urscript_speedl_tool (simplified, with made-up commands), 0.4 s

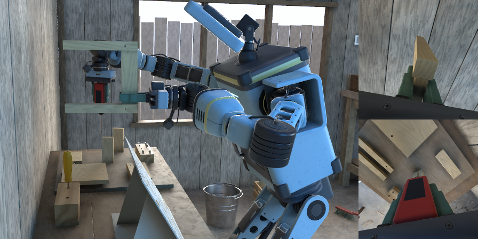R -317 303 1794, -1 100 0, -96 -1 30, 42. L -152 198 1220, -99 -2 -12, 12 0 -99, 15. Base. Camera 1405, 0 21 98, 100 -2 0

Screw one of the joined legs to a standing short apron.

right: speedl(in_tool([0.000, 0.000, 0.000, 0.00, 0.00, 0.00]), a=5)
right: rq_move(185)
left: speedl(in_tool([0.000, 0.000, 0.000, 0.00, 0.00, 0.00]), a=5)
left: rq_move(254)
set_base([0.026, -0.168, 0.000])
